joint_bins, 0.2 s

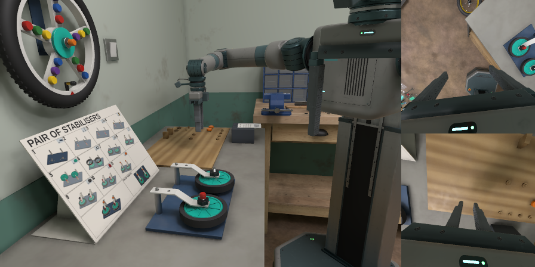R joints 66 86 -72 127 85 -86 85, 407 -470 117, 0 0 -100, -70 -72 0, 32. L joints 107 52 -89 107 104 -100 71, 562 299 304, 0 0 -100, 26 -97 0, 128. Torso joints 679. Base. Camera 978 519 442, -48 -83 -29, -86 51 -4

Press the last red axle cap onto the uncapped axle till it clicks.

121 153 125 120 133 142 97 64 128 128 128 128 128 128 128 255 128 128 128 128
